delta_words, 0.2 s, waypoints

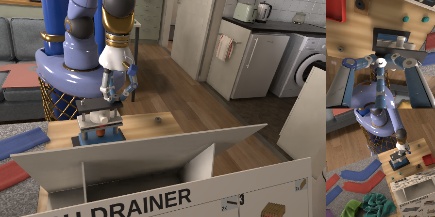R -97 315 565, -1 100 0, -100 -1 -7, 20, tips 0 -18 146, 15 10 146, -16 9 146. Base. Camera 1285, 6 52 85, 99 -12 0

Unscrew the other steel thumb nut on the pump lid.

R right 0 tipaway 1 ccw 30 close 15t500508496i489492494m512494494 B500500500
